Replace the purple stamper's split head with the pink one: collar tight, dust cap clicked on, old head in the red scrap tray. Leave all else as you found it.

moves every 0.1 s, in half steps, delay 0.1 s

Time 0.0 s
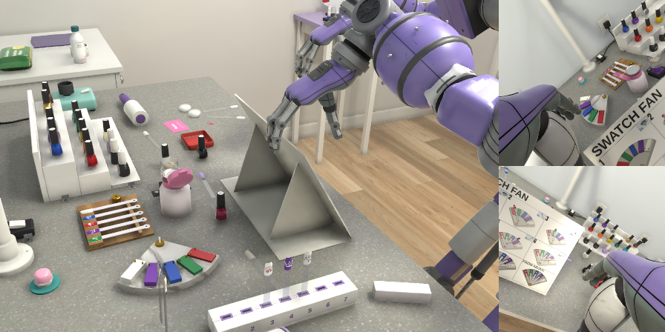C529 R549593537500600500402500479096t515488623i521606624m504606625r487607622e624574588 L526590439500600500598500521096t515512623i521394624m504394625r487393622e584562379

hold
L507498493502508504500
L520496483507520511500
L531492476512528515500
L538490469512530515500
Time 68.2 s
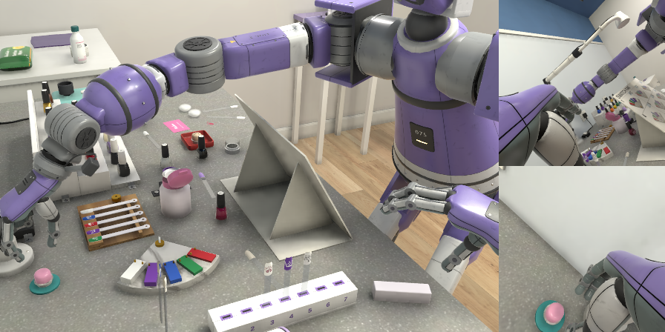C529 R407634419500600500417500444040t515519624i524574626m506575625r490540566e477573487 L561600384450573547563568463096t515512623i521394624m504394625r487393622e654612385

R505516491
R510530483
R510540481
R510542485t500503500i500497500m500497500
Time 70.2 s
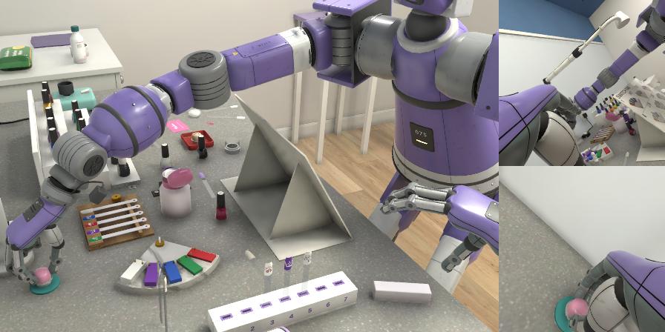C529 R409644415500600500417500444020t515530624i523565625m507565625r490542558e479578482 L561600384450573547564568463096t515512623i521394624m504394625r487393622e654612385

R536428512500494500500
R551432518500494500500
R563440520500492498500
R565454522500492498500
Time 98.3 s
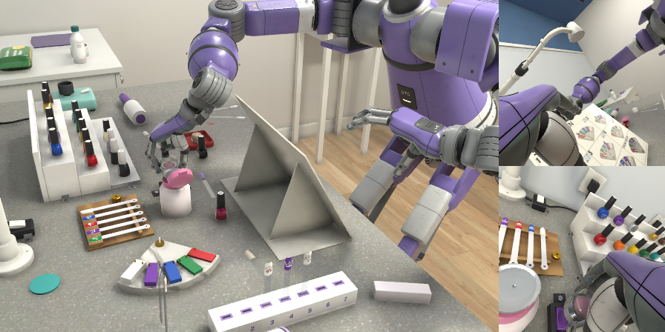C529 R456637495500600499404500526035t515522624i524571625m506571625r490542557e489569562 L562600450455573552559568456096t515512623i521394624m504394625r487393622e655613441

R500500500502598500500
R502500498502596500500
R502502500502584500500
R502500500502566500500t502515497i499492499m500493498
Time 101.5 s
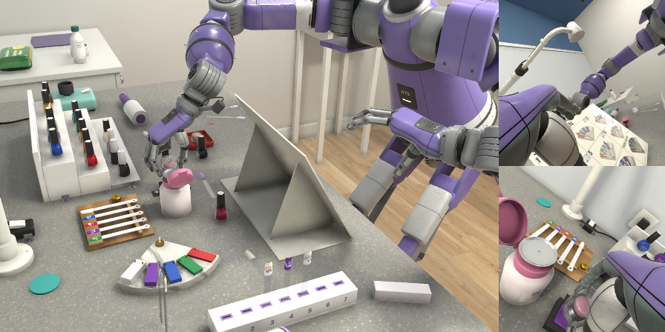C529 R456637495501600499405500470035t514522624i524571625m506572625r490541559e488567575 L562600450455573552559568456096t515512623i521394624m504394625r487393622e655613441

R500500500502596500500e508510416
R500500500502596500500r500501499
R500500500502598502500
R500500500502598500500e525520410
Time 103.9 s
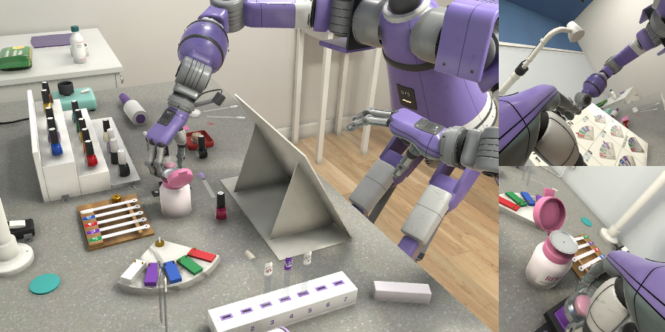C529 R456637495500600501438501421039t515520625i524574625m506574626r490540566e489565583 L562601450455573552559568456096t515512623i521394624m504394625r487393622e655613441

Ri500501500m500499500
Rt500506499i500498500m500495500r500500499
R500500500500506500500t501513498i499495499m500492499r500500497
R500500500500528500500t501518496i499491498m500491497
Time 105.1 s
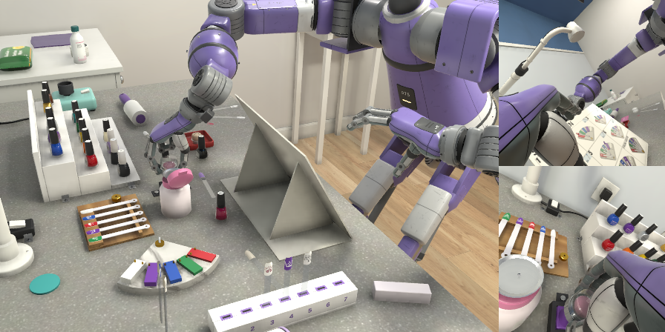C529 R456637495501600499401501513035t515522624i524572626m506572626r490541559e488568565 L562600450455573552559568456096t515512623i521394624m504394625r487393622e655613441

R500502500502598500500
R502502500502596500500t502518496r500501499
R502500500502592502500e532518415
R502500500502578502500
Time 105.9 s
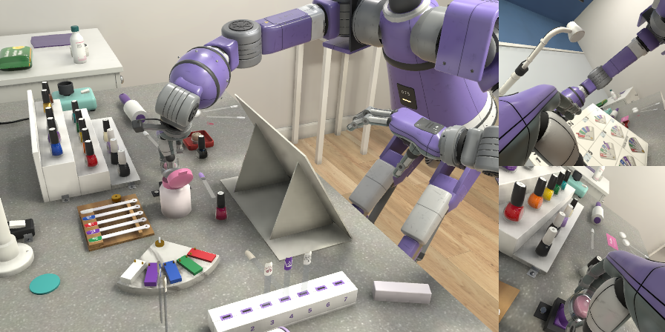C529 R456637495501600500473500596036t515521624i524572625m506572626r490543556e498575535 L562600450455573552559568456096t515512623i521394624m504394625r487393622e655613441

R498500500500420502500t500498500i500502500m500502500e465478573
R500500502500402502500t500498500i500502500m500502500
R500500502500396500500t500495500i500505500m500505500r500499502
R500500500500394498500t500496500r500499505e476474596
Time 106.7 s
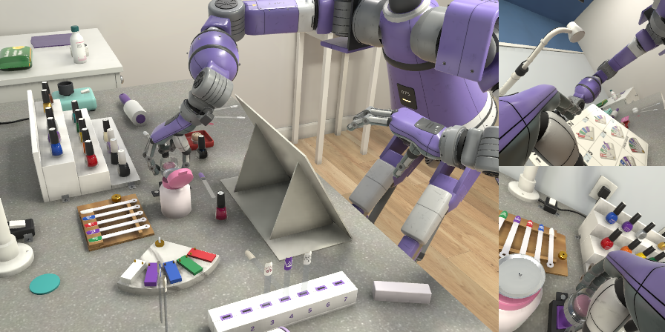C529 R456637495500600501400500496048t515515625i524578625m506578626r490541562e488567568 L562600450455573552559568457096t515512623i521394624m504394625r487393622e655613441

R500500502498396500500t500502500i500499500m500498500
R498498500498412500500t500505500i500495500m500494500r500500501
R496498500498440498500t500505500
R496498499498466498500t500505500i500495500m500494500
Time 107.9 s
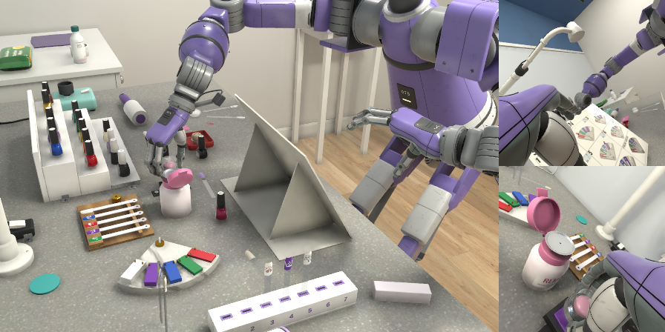C529 R456637495501600500427500431036t515521624i523572625m506572625r490540563e489565582 L562600450455573552559568456096t515512623i521394624m504394625r487393622e655613441

R500500500500594500500t502513497i499493499m499492498r500500497e496506436
R500500500502596502500t502515497m499492498r500501497
R500500500502596502500t502516497i499493499m500491498
R500500498502596500500r500501497e509512414
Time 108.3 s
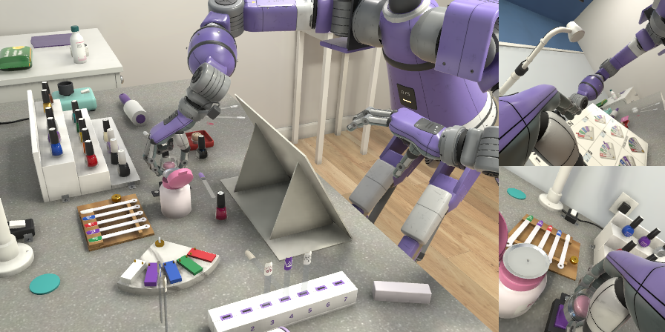C529 R456637495501600499401500483035t515521624i524572625m506571625r490540560e488567570 L562601450455573552559568456096t515512623i521394624m504394625r487393622e655613441

R500500500502594500500r500501498
R502500500502596500500
R502500500502598500500e527520412
R500502500502594500500
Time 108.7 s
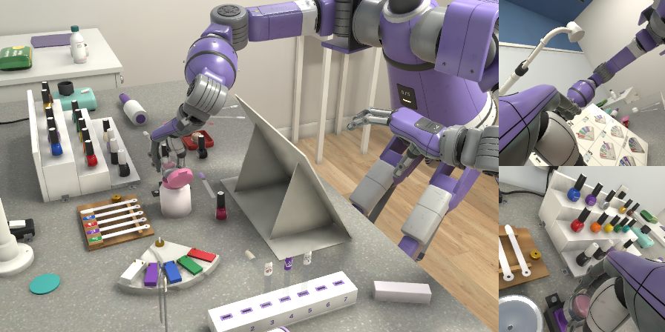C529 R456637495500600500415500552035t515521624i524571625m507571625r490542557e491571552 L562600450455573552559568456096t515512623i521394624m504394625r487393622e655613441

R500500500502582500500
R502502500500564500500t501514497i499494499m499493498r500501499
R500500500500536500500t500506499i500498499m500497499
R500500500500506500500t500499500i500501500m501500500r500499500
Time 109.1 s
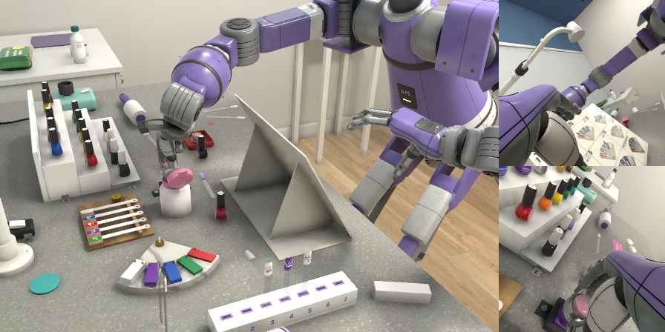C529 R456637495500600500468500595035t515521624i524571625m506571625r490542556e497575536 L562600450455573552559568456096t515512623i521394624m504394625r487393622e655613441

R500500500500464502500t500499500i500501500m500501500r500499501
R500500500500424502500t500499500i500502500m500502500e464476569
R500500500500402500500t500498500i500502500m500503500
R500500502500396498500t500496500i500504500m500505500
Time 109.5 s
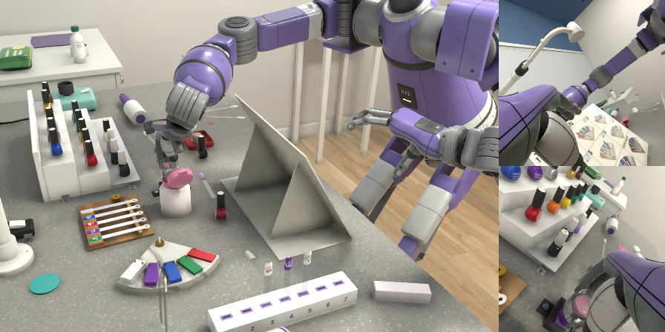C529 R456637495500600500447500585039t515519624i524573625m506573626r490542556e494573542 L562600450455573552559568456096t515512623i521394624m504394625r487393622e655613441

R500500500500392498500t500495500i500504500r500499504e474474596
R500500500500394500500t500497500r500498506
R500500500498390500500r500498506
R500500500498392498500r500499505e494486597
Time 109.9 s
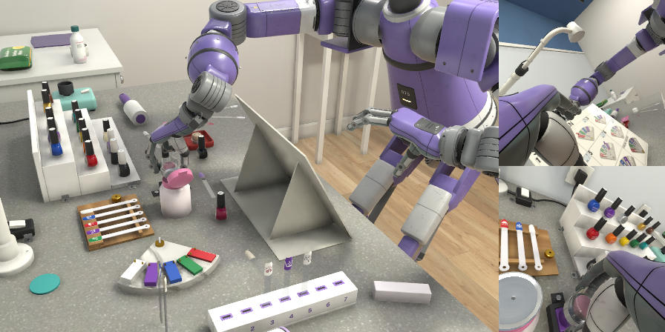C529 R456637495500600501405500531047t515515625i524577625m507578626r490541559e489568562 L562600450455573552559568457096t515512623i521394624m504394625r487393622e655613441

R498498502500392498500
R500498500498394498500t500501500m500499500r500500503e505488572
R498498500498408498500t500506500i500495500m500494500
R496498500498432500500
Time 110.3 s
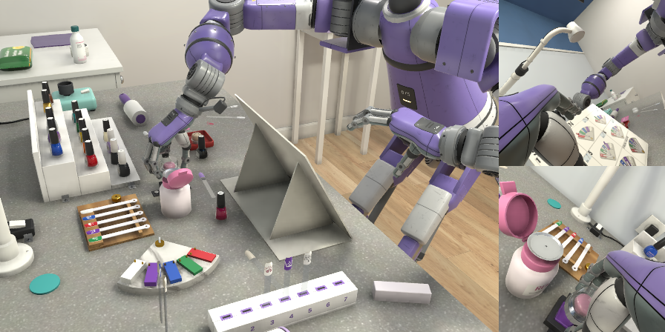C529 R457638495501600501417501444048t515515624i524578625m506578626r490540565e488566580 L562600450455573552559568456096t515512623i521394624m504394625r487393622e655613441

R496502500498462500500t500505500i500495500m500494500
Rt500504500i500495500m500500499
R498498500498498498500i499499500m500498499
Rt500509498i499496499m500495498r500501498
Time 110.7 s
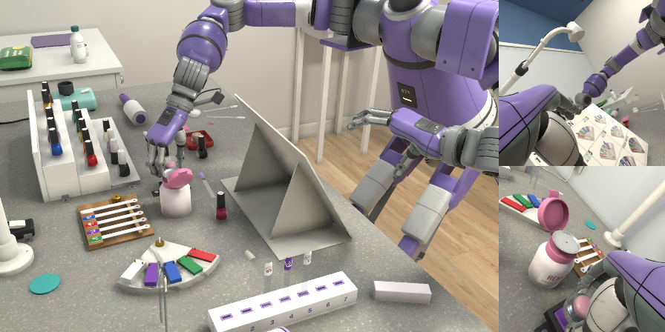C529 R456637495500600501440500420038t516520625i524573625m506573626r490540566e489565584 L562600450455573552559568456096t515512623i521394624m504394625r487393622e655613442

R498500500500500500500t500516496i499493498m500491498r500500497
Rt501517496i499492498r500500497
Rt500517496i499491498m500490497r500500497
R502500500500510500500r500500497
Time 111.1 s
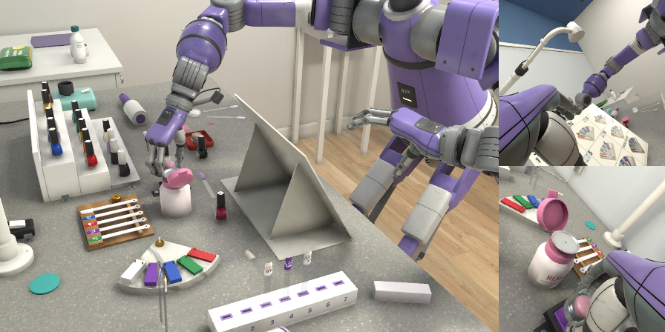C529 R456637495500600500440500420035t516522624i524572625m506572625r490540564e489565584 L562600450455573552559568456096t515512623i521394624m504394625r487393622e655613442

R502500500500534500500r500500497
R500500498500560500500m499491498r500500497e497500478
R500500498500580500500
R500500500500592500500t503517497i499492499r500501497
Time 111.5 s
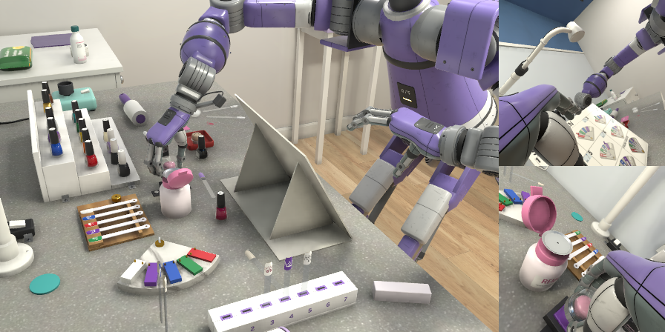C529 R456638495501600500423500437035t514522624i524571625m506572625r490540560e488565581 L562600450455573552559568456096t515512623i521394624m504394625r487393622e655613442

R500500500500596500500e497506428
R500500500502596502500
R500500500502596502500r500501499
R500500500502594500500e512512416
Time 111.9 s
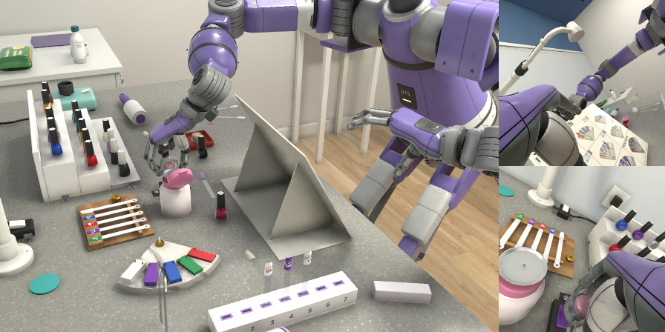C529 R456638495500600499400500502035t515522624i524571625m506572625r490541557e488567568 L562601450455573552559568456096t515512623i521394624m504394625r487393622e655613441

R500500500502596500500
R500500500502594500500t502517496r500501499
R500500500502594500500
R500500500502588500500e534518417
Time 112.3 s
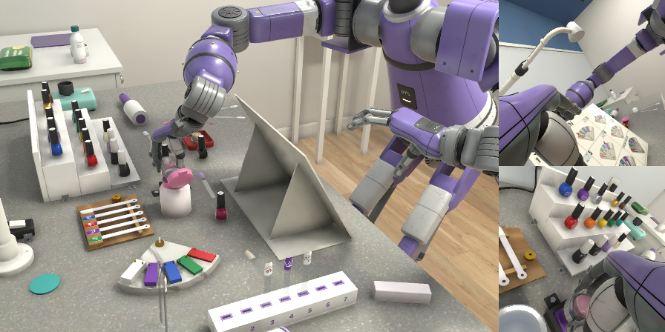C529 R456637495500600499420501560035t515521625i524571626m506571626r490542557e491571550 L562600450455573552559568456096t515512623i521394624m504394625r487393622e655613441

R502500500502572500500
R500500500502550500500t501510498i499495499m500495498
Rt500502500i500499500m500499500
R500500500500484502500t500499500i500501500m500501500
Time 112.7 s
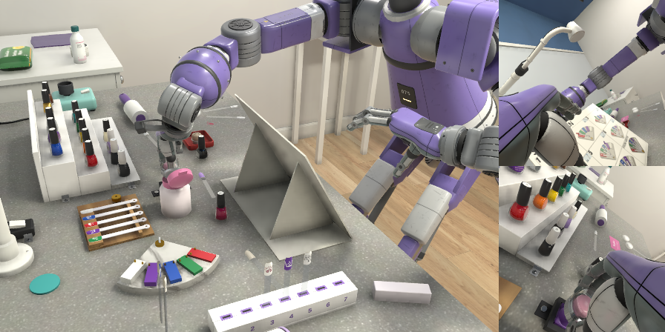C529 R456638495501600500471500596035t515521624i524571626m506572626r490543556e498575535 L562600450455573552559568456096t515512623i521394624m504394625r487393622e655613441

R500500500500442502500t500499500i500502500m500502500
R498500502500412500500t500499500i500502500m500502500e462474581
R500500502498400500500t500498500i500502500m500502500
R500500500498394498500t500495500i500505500m500505500r500499503
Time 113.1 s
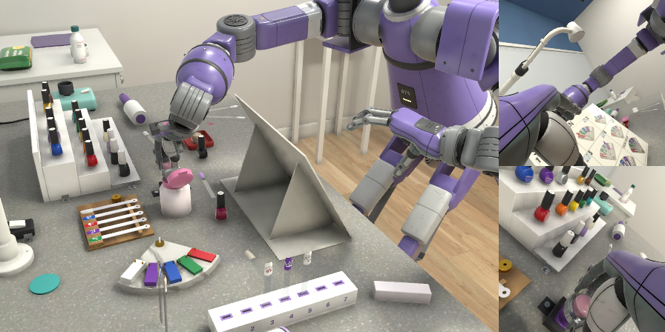C529 R456638495500600501440499580039t515519625i524573626m506574626r490543556e494573544 L562600450455573552559568456096t515512623i521394624m504394625r487393622e655613441

R500500500500392498500r500498506e477476592
R500500500500390500500t500498500r500498508
R502498500498392500500
R500500500498394498500r500500504e497488591
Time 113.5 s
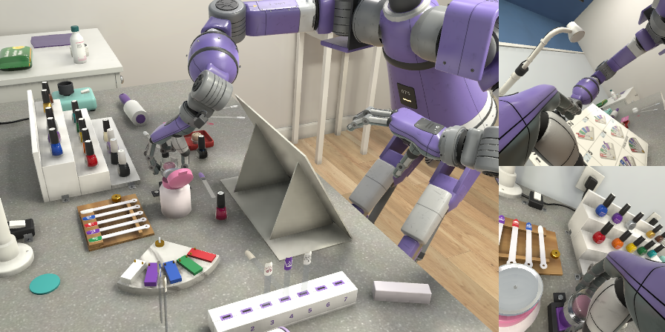C529 R456638495500600501401500511048t515515625i524578626m506578626r490541561e488568564 L562600450455573552559568457096t515512623i521394624m504394625r487393622e655613442

R498500500500392498500r500500502
R498498500498396500500t500505500i500496500m501496500r500500502
R498498500496418500500t500506500i500494500m501494500e503492538
R496498500498448498500i500494500
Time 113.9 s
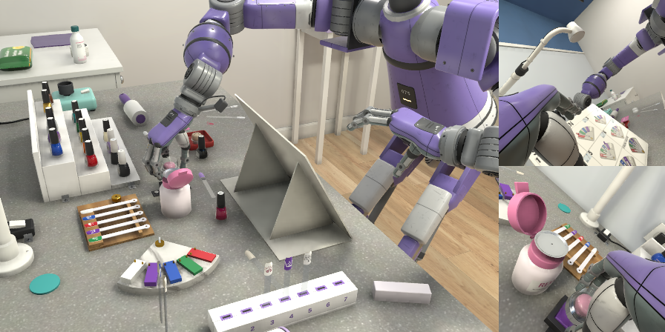C529 R456638495500600501423501436047t515516625i524577626m506578626r490540566e488566581 L562600450455573552559568456096t515512623i521394624m504394625r487393622e655613441

R496498500500476498500t500505500i500494500m500494500
R498498500498492500500t500501499i500498499m500499499
Rt500508498i499496499m500497498r500500499
Rt501515497i499493499m499494498r500500497
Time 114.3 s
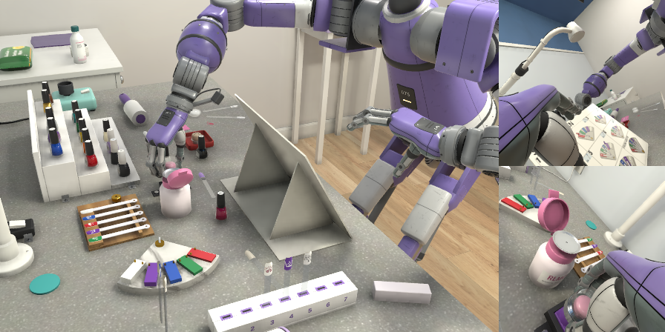C529 R456638495500600500441500420038t515520625i524572626m507572626r490540566e489565583 L562600450455573552559568456096t515512623i521394624m504394625r487393622e655613441

R498498498500502500500t501521495i499490498m499491497
R500500500502522500500t503532490i498484496m499485495r500500497
R500500500500548500500t504540483i497478493m500480492r500500497
R500500500500564500500t504540483
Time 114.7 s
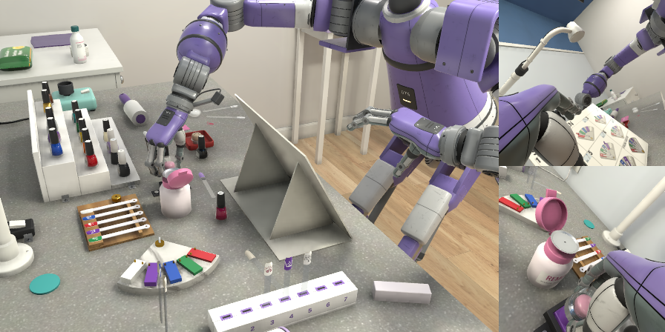C529 R456638495500600501436501423034t515523624i524572625m506572625r490541563e489565583 L562600450455573552559568456096t515512623i521394624m504394625r487393622e655613441

R500498500500570500500t504541483i497477493m500479492r500500497e498502464
R500500498500570500500
R500500498500570502500r500501497
R500502500500568500500e499504444
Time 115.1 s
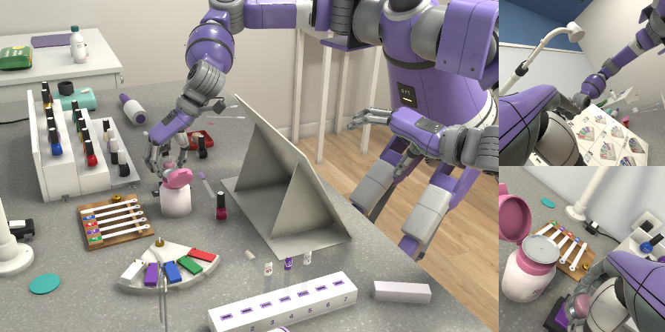C529 R456637495501600500409501458033t515523624i524571625m507572625r490541560e488566576 L562600450455573552559568456096t515512623i521394624m504394625r487393622e655612442

R500500500500564500500
R500498500502556500500r500501498
R500500500502544500500
R500500500502538502500
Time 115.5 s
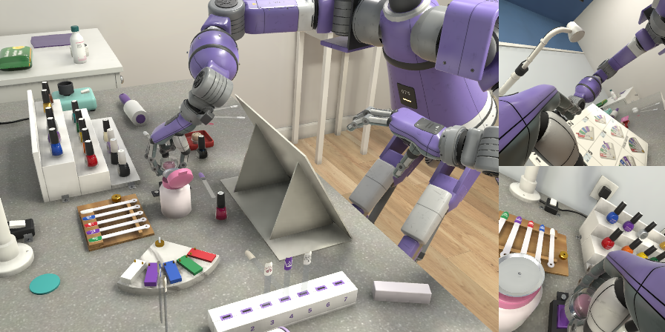C529 R456638495501600500401501510033t514523624i524571625m507572625r490542557e488567565 L562600450455573552559568456096t515512623i521394624m504394625r487393622e655613441

R500500500502536502500
R500500500500536500500t507541483r500501500
R500500500500536500500e506502467
R500500502500538500500t510541482m498478491
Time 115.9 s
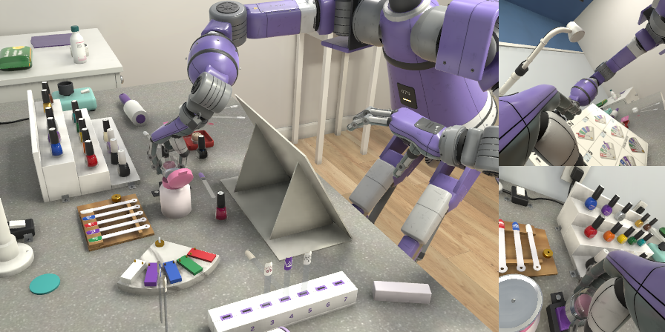C529 R456638495500600500407500538033t512523624i525571625m507572625r490543556e489569558 L562600450455573552559568456096t515512623i521394624m504394625r487393622e655613441

R500500502500538500500
R500500500502536500500
R500500500502536500500
R500500502500530500500
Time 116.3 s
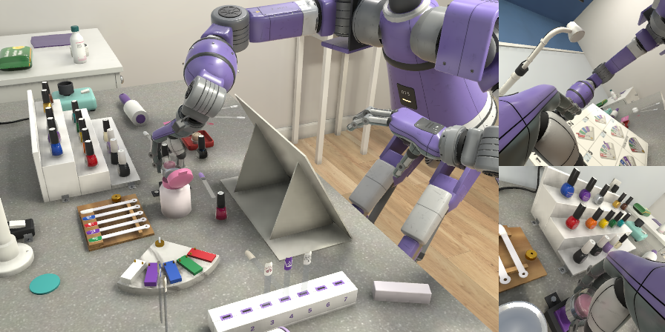C529 R456638495500600499419501559033t512523624i525571625m506572625r490543556e491571551 L562600450455573552559568456096t515512623i521394624m504394625r487393622e655613441

R500500502500522500500
R500500502502516500500t511541482m500477491
R502500502502514500500
R500500502500512500500
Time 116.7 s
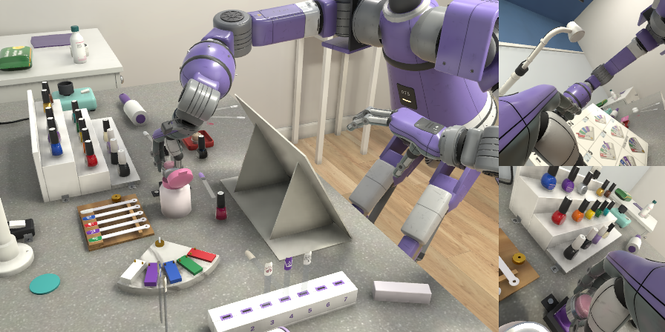C529 R456638495501600500432500574033t511523624i525570625m506572625r490543556e492572547 L562600450455573552559568456096t515512623i521394624m504394625r487393622e655613441

R500500502500512500500
R500500502500514502500t513542482i496478492
R500500500500514502500
R500500500500494498500
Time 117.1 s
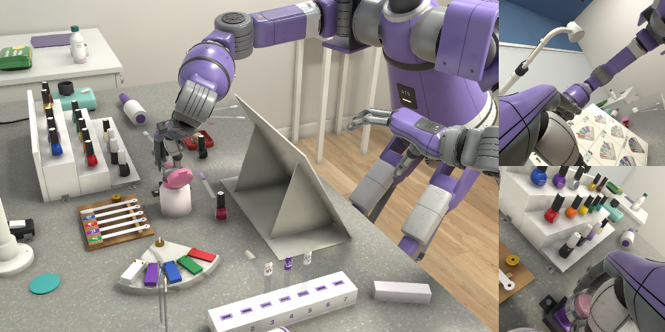C529 R456638495501600500438500578033t511523624i525570625m507572625r490543556e493573545 L562600450455573552559568456096t515512623i521394624m504394625r487393622e655613441

R500500500500490498500t515542482
hold
R500500500
Rt514542481
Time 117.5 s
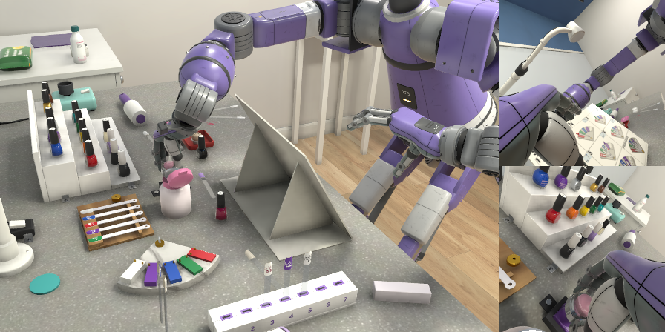C529 R456638495501600500436500577033t512523624i525570625m507572625r490543556e493573546 L562600450455573552559568456096t515512623i521394624m504394625r487393622e655613441

Rt508523494i497488497m499489496
Rt499500500i500499500m500499500
Rt499499500i500501500m500501500
Rt500499500i500502500m500501500
Rt501499500i500502500m500502500
Rt501499500i500503500m500502500
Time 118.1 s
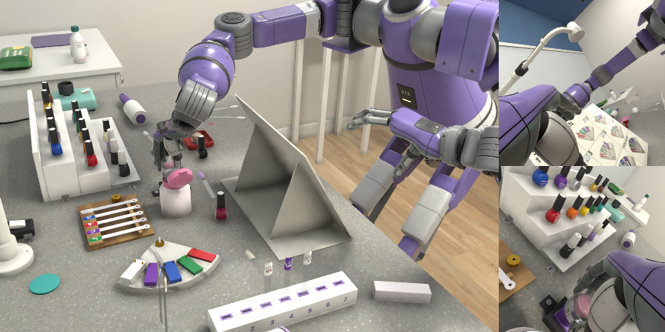C529 R456638495501600500437500578038t511520624i526572625m507574626r490543556e493573546 L562600450455573552559568456096t515512623i521394624m504394625r487393622e655613441

Rt502492499i499508500m500508500r500498504
Rt502489500i499512500m500512500r500499505
Rt502491500i499509500m500509500r500499505
Rt501496500i499503500m500502500r500499505
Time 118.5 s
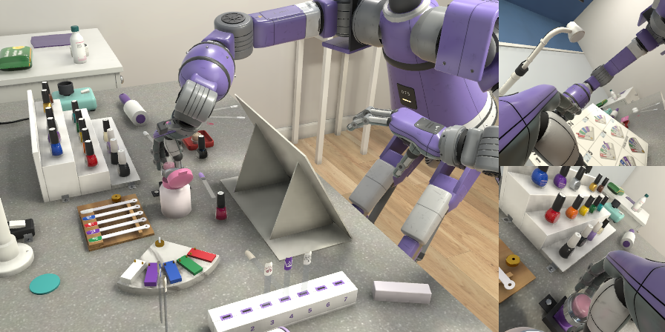C529 R456638495501600500437500578052t514513624i525580625m507581626r490542559e493573546 L562600450455573552559568456096t515512623i521394624m504394625r487393622e655613441

Ri499500500r500499504
Rr500499504
R500498500t501500500
hold
